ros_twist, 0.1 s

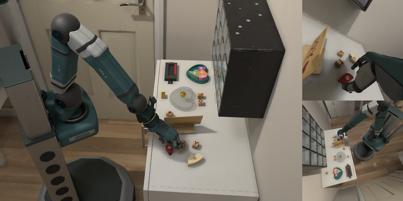R 354 -338 843, 12 2 -99, 50 -86 4, 32, tips 15 14 125, 15 79 125, 6 43 73. Base. Camera -44 -1013 1855, 31 65 -70, 89 -45 -2

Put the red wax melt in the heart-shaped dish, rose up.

twist: {linear: {x: 0.000, y: 0.000, z: 0.000}, angular: {x: 0.00, y: 0.00, z: 0.00}}
gripper: {position: 0.031}
thumb: {thumb_x: -0.002, thumb_y: 0.015, thumb_z: 0.000}
index: {index_x: 0.000, index_y: 0.000, index_z: 0.000}
middle: {middle_x: 0.000, middle_y: 0.000, middle_z: 0.000}
cmd_vel: {linear: {x: 0.000, y: 0.000}, angular: {z: 0.00}}
